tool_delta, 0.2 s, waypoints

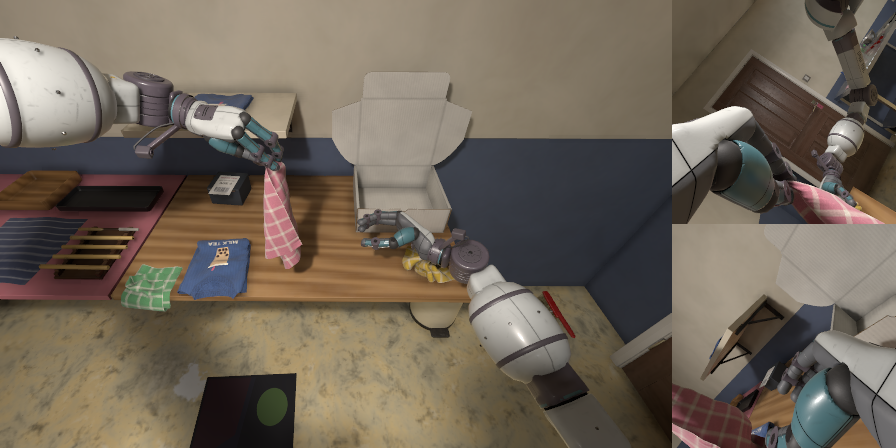R 79 552 557, -99 10 -7, -7 1 100, 45, tips 21 25 153, 30 91 154, 6 90 154. L -134 331 543, 66 74 13, -71 55 45, 0, tips 19 -49 154, 30 -63 155, 6 -61 155. Base. Head 0 43. Camera 1504, 0 68 73, 100 0 0

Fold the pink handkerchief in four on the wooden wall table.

R501507502506500499499t500500500i501499500m500500500 L503502498504506507500t504481494i499512496m501506497 E499500
